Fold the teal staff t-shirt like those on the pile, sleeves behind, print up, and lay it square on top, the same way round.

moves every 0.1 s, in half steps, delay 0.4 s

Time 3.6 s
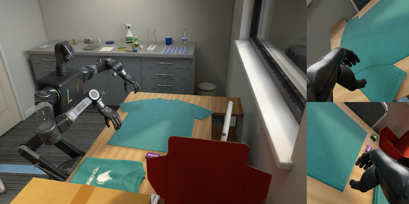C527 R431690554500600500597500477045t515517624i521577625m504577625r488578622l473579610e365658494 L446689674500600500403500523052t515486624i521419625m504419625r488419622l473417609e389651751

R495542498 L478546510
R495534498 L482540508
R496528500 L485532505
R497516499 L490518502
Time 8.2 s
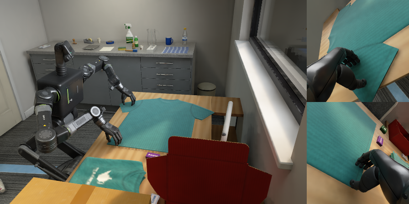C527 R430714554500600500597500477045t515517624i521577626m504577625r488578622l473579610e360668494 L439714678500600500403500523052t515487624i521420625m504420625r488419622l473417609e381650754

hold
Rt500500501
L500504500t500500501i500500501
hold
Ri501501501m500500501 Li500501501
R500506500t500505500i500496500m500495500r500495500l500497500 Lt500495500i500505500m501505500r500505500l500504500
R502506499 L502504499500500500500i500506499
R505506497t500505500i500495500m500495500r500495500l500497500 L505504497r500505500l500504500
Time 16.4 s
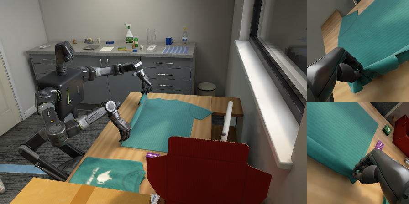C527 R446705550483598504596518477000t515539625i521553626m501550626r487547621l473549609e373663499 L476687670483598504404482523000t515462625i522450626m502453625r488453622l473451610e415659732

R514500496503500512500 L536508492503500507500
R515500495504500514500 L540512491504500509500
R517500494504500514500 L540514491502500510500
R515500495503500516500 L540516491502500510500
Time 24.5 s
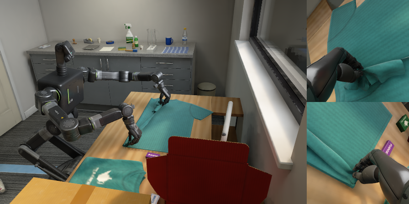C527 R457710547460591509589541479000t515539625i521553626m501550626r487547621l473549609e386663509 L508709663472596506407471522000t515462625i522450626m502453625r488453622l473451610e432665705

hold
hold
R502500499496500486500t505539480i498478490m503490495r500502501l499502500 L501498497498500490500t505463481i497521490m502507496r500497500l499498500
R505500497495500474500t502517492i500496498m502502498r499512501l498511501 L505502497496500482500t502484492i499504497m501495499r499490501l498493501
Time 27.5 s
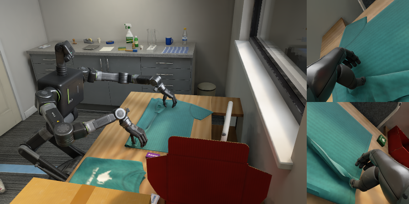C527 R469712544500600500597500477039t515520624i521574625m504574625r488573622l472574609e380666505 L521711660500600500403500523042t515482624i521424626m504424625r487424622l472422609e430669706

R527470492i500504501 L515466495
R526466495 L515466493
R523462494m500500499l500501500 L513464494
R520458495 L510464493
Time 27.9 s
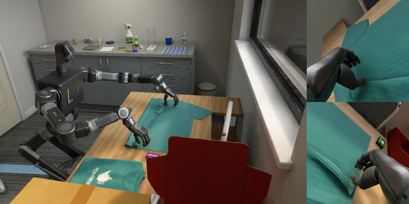C527 R475709543500600500597500477027t516528623i521569625m504571625r488570622l472572609e383665507 L524707659500600500403500523045t515483624i521424625m504423625r487423622l472421609e432666703

R515460495 L509466496
R514458496 L507468497
R510466498 L503472497
R505470497 L501478497
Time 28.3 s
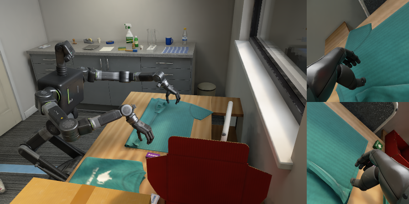C527 R480703542500600500597500477035t515522624i521572626m504572625r488572622l472574609e387662509 L527701658500600500403500523045t515483624i521424625m504423625r487423622l472421609e434663699

R502482499 L499486498
hold
hold
hold
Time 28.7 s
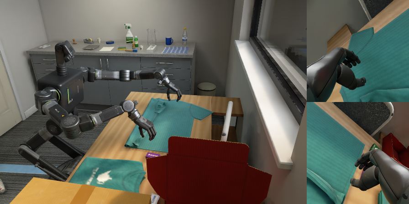C527 R483696541500600500597500477035t515521624i521572626m504572625r488572622l472574609e389658511 L528696657500600500403500523045t515483624i521423625m504423625r487423622l472421609e435660697

hold
B506502500
B516504500
B529507501
B539510501
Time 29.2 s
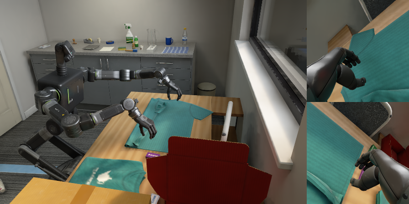C527 R483695541500600500597500477035t515521624i521572626m504572625r488572622l472574609e389658511 L529695657500600500403500523045t515483624i521423625m504423625r487423622l472421609e435660697

R504502500 B547512501
B553514501
B555514501
B555515501
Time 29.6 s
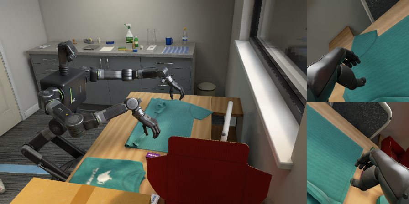C527 R493695541500600500597500477035t515521624i521572626m504572625r488572622l472574609e400658511 L538695657500600500403500523045t515483624i521423625m504423625r487423622l472421609e445660697

B552514501
B547512501
B538509501
B528507501
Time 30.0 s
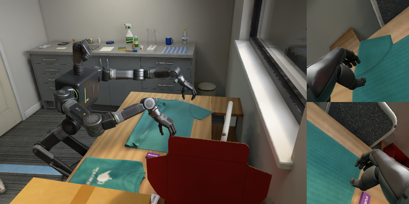C527 R517695542500600500597500477035t515521624i521572626m504572625r488572622l472574609e422658511 L562695658500600500403500523045t515483624i521423625m504423625r487423622l472421609e468660698

B516505500
hold
hold
hold
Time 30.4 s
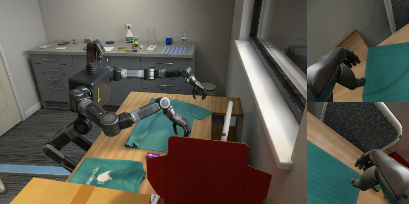C527 R533695543500600500597500478035t515521624i521572626m504572625r488572622l472574609e437658512 L578696659500600500403500522045t515483624i521423625m504423625r487423622l472421609e482660699

hold
hold
hold
hold
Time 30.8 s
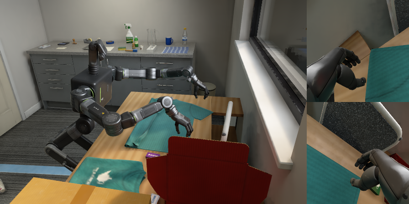C527 R534694543500600500597500478035t515521624i521572626m504572625r488572622l472574609e441658512 L579694660500600500403500522045t515483624i521423625m504423625r487423622l472421609e486660699

hold
hold
hold
hold
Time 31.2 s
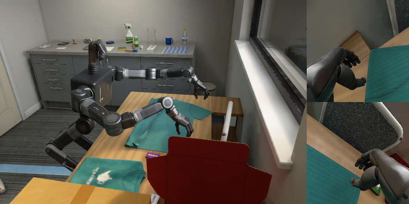C527 R535695543500600500597500478035t515521624i521572626m504572625r488572622l472574609e441658512 L580695659500600500403500522045t515483624i521423625m504423625r487423622l472421609e486660699

R496500491 L500500491t500498500i500501500r500503500l500502500
R492504482 L502502481t500492499i500505500m500502500
R488510470 L506508471t500498500i500502500r500502500
R487514466 L507512464t500493499i500504499m500502499l500501500
R487518462 L509518463t500503500i500499500m500501500
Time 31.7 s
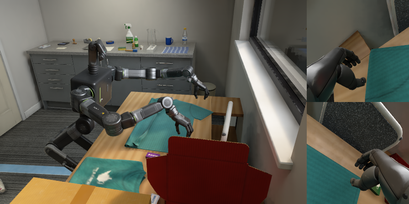C527 R535695543500600500597500478035t515521624i521572626m504572625r488572622l472574609e441658512 L580695659500600500403500522044t515483624i521424626m504423625r487423622l472421609e486660698

R486522465 L511520462
R487526466 L510526465
R488530470 L509528467500502500500
R490532474 L507530472
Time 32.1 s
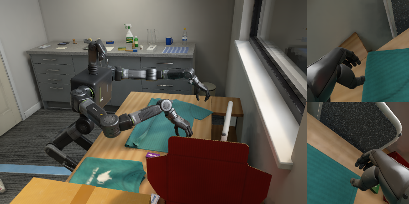C527 R533698537500600500597500478035t515521624i521572626m504572625r488572622l472574609e437659509 L582698653500600500403500522035t515477624i521428625m504425625r488425622l472423609e488660692

R491532480 L506532480
R493532485 L503534483
R493532490500502500500 L501534488
R495528494 L501530493
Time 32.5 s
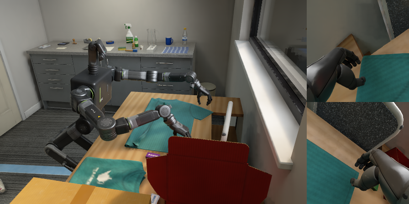C527 R531704531500600500597500478035t515521624i521572626m504572625r488572622l472574609e434662506 L584703647499600500403499523040t515481624i521426625m504425625r488425622l472423609e489661684

R497524497 L500524496
R497514499
hold
hold
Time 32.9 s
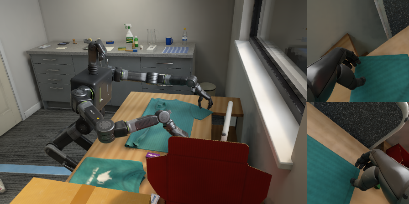C527 R530710528500600500597500477035t515521624i521572626m504572625r488572622l472574609e432664505 L585710644499600500403499523040t515481624i521426625m504425625r488425622l472423609e489662679

L496498502
hold
hold
hold
R499500503 L496500500
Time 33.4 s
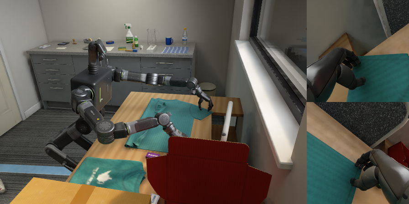C527 R530712528500600500597500477035t515521624i521572626m504572625r488572622l472574609e432665505 L585712644500600500403500523040t515481624i521426625m504425625r488425622l472423609e489663678

R499504503 L496504500
R499508503 L496508502
R498508501 L496508502
R498508501 L495508503
R498508501 L495508503499500498500
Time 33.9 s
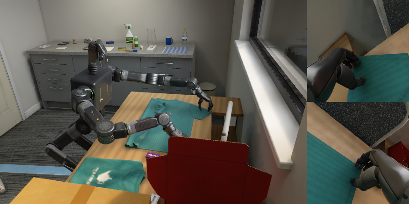C527 R530712528500600500597500477035t515521624i521572626m504572625r488572622l472574609e432665506 L585712643500600500403500523040t515481624i521426625m504425625r488425622l472423609e488663678

R498510501 L495508503
R498498501 L496498502
Lt500500501
hold
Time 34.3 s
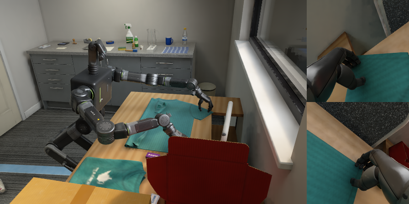C527 R530714528500600500597500477035t515521624i521572626m504572625r488572622l472574609e432666506 L585714643500600500403500523040t515481624i521426625m504425625r488425622l472423609e488664678

Rt499500500
hold
hold
Rt500501500
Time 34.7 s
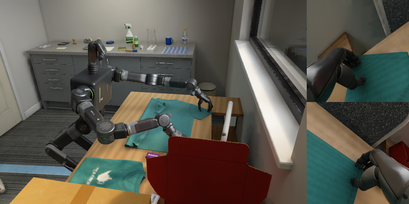C527 R530714528500600500597500477035t515521624i521572626m504572625r488572622l472574609e432666506 L585714643500600500403501523040t515481624i521426625m504425625r488425622l472423609e488664678

R498500501 L496500502
R498502501 L496502502t500501500
hold
R498504501 L496504502
hold
R498506501 L496506502t500501499
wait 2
L498506501
Rm500500501
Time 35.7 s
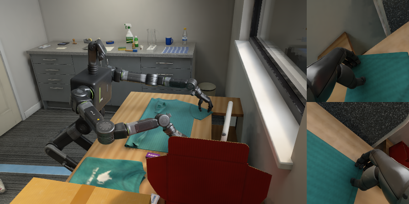C527 R530714528500600500597500477035t515522624i521572626m504572625r488572622l472574609e432666506 L585714644501600500403501523040t515480625i521426625m504425625r488425622l472423609e488664678

Ri500500499 Lt500501501m500501501
hold
hold
hold
R496506502t500504500i500498501m500496500r500496500l500496500 L495506503t500497500i500504500m500505500r500505500l500504500
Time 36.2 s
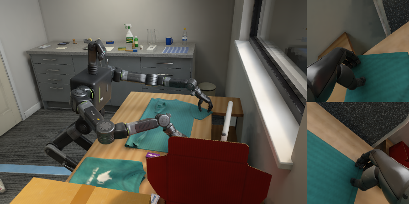C527 R530714528500600500597500477035t515522624i521572625m504572625r488572622l472574609e432666506 L585714643501600500403501523040t515481624i521426625m504426625r488425622l472423609e488664678

R494506501t500505500i500497501m500495500r500495500l500495500 L493506503t500495500i500505500m500506500r500506500l500505500
R492506502m500495500r500495500l500495500 L491506504i500505500m500506500r500506500l500505500
R490506502t500505500i500494500m500495500r500495500l500495500 L490506502t500495500i500505500m500505500r500506500l500505500
R490506502t500505500i500494500m500495500r500495500l500495500 L488506503t500495500i500505500m500505500r500506500l500505500
R488506503t500505500i500494500m500495500r500495500l500495500 L488506503i500505500m500505500r500506500l500505500
R488506503t500505500i500494500m500495500r500495500l500495500 L489506505t500495500i500505500m500505500r500506500l500505500
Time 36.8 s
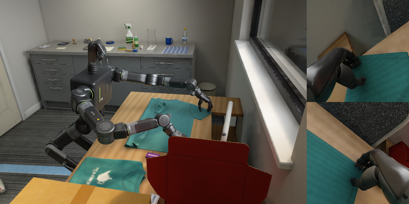C527 R530714528500600500597500477030t515524625i521570626m504568625r488568622l472570609e432666506 L585714644501600500403501523034t515479624i521430625m504431625r488430622l472427609e488665679

R488506503t500505500i500494500m500495500r500495500l500495500 L489506505t500495500i500505500m500505500r500506500l500505500
R490506502t500504500i500493500m500495500r500495500l500495500 L488508503t500496500i500506500m500505500r500506500l501505500
R490506502t500504500i500493500m500495500r500495500l501495500 L488508503t500496500i500506500m500505500r500506500l501505500
R490506502t500504500i500493499m500495500r500495500l501495500 L488506503t500496500i500506500m500505500r500506500l500505500
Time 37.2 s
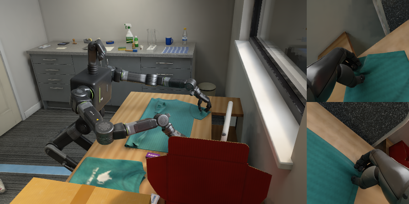C527 R528714529500600500597500477019t515529624i521564626m504562625r488562622l472564609e430666505 L583714644501600500403501523022t515473624i521435626m504437625r488437622l472433609e488666682

Rt500504500i500492499m500495500r500495500l500495500 L489506505t500496500i500506500m500505500r500506499l500505500
Rt500504500i500493499m500495500r500495500l500495500 L489508505t500496500i500506500m500505500r500506499l500505500
Rt500505500i500493499m500494500r500494500l500495500 Lt500496500i500507499m500505500r500506500l500505500
Rt499506500i500493498m500494499r500495500l500495500 Lt500495500i500507499m500505500l500505500
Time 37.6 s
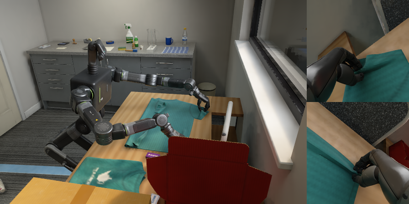C527 R527714529500600500597500477007t515534624i521557626m504556626r487556622l472558609e429666504 L582714644501600500403501523011t515468624i521441626m504443625r487445622l473439609e487667685

Rt500505498i499494498m500498498 Lt500495500i500507498m500505500l500505500
Rt502522491i498485494m500493496 L496508502t500493500m500505500l500505500
Rt504536482i496478490m501488494 Lt501486496i499508497m500504498
R496506502t505543477i496475487m501486493 L496508502t503470487i498517493m501509495
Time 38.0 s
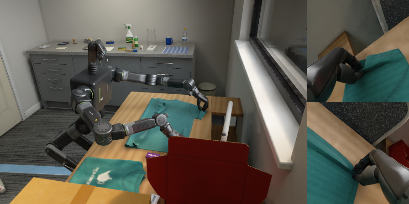C527 R527714529501600500597500477001t516536625i522553626m504552626r487551622l472553609e429666504 L581714645501600500403501523002t515464624i521447626m504448626r487451622l472445609e487668686

Lt506457477i496525488m502513493
L496506502t506457476i498526487m502513493
Lm502513493
Li497526487
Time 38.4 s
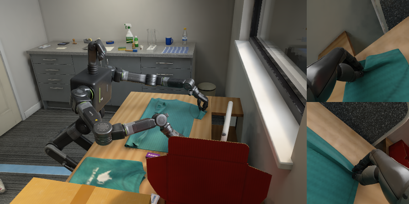C527 R527714529500600500597500477000t516536625i523550625m503551626r487547622l472549609e429666504 L581714645501600500403501523000t515464626i522448626m504451626r487453622l472451609e487668686

hold
Lt505457476
hold
hold
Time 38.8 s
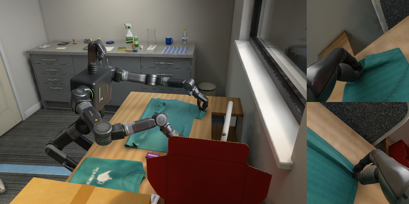C527 R526714529500600500597500477000t515538625i522552626m508550626r487547622l472549609e429666504 L581714645501600500403501523000t515462625i521449626m503453625r487453622l472451609e487668686

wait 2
R498502501 L494498501
R496500502 L491488500
R496494500 L487476501
R494490501 L486466502
R492484502 L482458504499500503500
R490482502 L478456506
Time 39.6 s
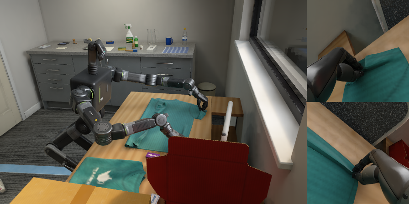C527 R526714529500600500597500477000t515538625i522552626m508550626r487547622l472549609e429666504 L580714645500600500403500523000t516462625i522449626m504453625r487453622l472451609e487668686

R490480502 L476454505
R490482502 L472454506499500498500
R488480503498498496500 L468452508
R484480503497498495500 L463452510500500496500
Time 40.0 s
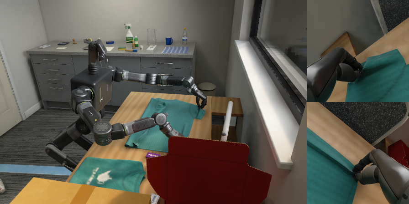C527 R525712529500600500597500477000t515538625i522552626m508551626r487547622l472549609e428665503 L577707645499600500403499523000t516462625i522449626m504453625r487453622l472451609e486667691

R482480504498500490500 L459452510498500492500
R482482504498500490500 L455454512498500490500
R480484505497500488500 L451458514498500490500
R480484505497500488500 L449462514498500490500e480496551
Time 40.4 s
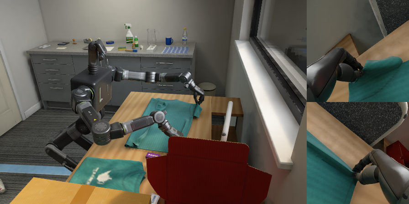C527 R523709530502600499597498478000t515538625i522552626m508551626r487547622l472549609e426664501 L572699647501600500403501523000t516462625i522449626m504453625r487453622l472451609e485666698

R478488504498500490500 L449468513498500490500
R478488506498500492500 L447472514497500493500
R478490504498500492500 L449478513497500493500
R480490505498500492500 L449480514497500493500
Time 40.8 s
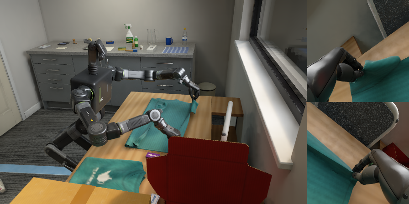C527 R520706530509600497597491477000t515538625i522552626m508551626r487547622l472549609e422664499 L564691649508600498403508523000t516462625i522449626m504453625r487453622l472451609e481666709

R481492502498500492500 L451482514498500492500
R480494505499500494500 L453484513499500494500
R482496504497500495500 L457488511499500494500
R485496505498500496500 L460490509
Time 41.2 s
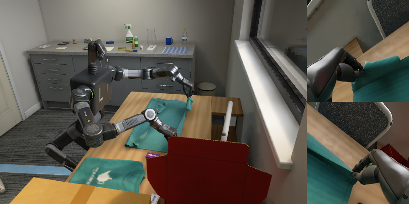C527 R517704531515599496596485478000t515538625i522552626m508551626r487547622l472549609e418664497 L555686651514599496404515522000t516462625i522449626m504453625r487453622l472451609e477666717

R486496504498500496500 L465494510498500496500
R488496503 L473494508
R492498502499500498500 L482498504
R496498500 L492498502
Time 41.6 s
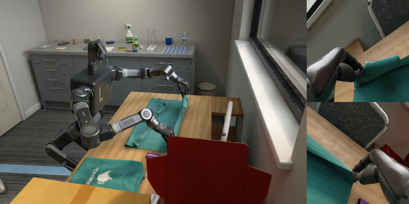C527 R514703532519598495596481478000t515538625i522552626m508551626r487547622l472549609e415664495 L546684653518598496404519522000t516462625i522449626m504453625r487453622l472451609e473667724

L496498500500502500500
L498498501
hold
hold
